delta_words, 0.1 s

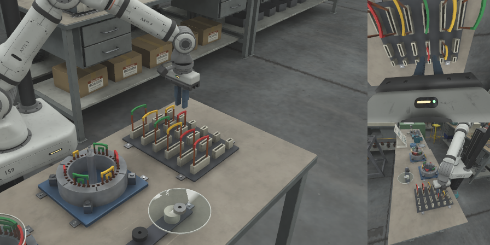R 13 685 1201, 0 100 0, -76 0 65, 19. Camera 1675, 2 54 84, 100 -3 0

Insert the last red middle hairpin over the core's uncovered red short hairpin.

R down 3
